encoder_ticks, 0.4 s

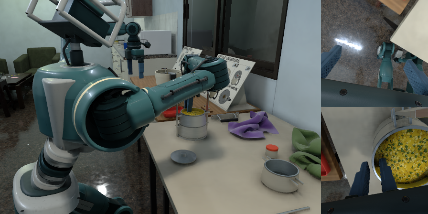R joints 103 5 -98 73 -75 81 -99, 495 58 105, 3 12 -99, -24 -96 -12, 18. L joints -14 126 33 111 127 -90 36, 366 312 234, 0 0 -100, 0 -100 0, 110. Torso joints 255. Base. Camera -134 -745 455, 49 81 -32, 85 -52 -1
3221,2102,938,2877,1200,2968,922,18,1884,3478,2421,3311,3496,1024,2457,110,255,0,0,2048

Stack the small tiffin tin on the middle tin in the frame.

3238,2109,948,2878,1210,2986,924,18,1884,3478,2421,3311,3496,1024,2457,110,255,0,0,2048
